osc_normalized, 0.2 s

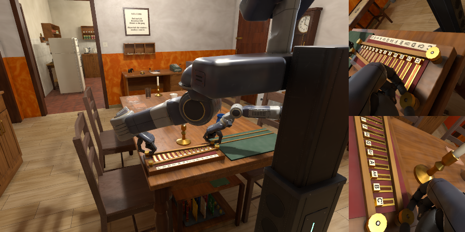R 470 -73 808, 0 0 -100, 63 78 0, 11, tips 17 28 107, 18 64 108, 6 44 63, -10 41 57, -21 41 51. L 494 306 809, 0 0 -100, 53 85 0, 11, tips 18 -28 107, 18 -64 108, 6 -44 63, -10 -41 57, -22 -41 51. Base. Camera -413 464 1375, 88 -30 -36, -33 -94 -1

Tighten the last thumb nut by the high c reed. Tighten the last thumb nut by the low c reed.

[0.002, -0.003, 0.007, 0.006, -0.005, -0.503, 1.00, 0.001, -0.007, 0.004, -0.001, 0.008, 0.004, 0.000, 0.000, 0.000, 0.000, 0.000, 0.000, -0.005, 0.011, -0.003, -0.008, -0.004, 0.002, -0.014, -0.002, -0.516, 1.00, -0.004, 0.006, 0.004, -0.001, -0.007, 0.004, 0.000, 0.000, 0.000, 0.000, 0.000, 0.000, 0.000, 0.000, 0.000, 0.000, 0.000, 0.000]
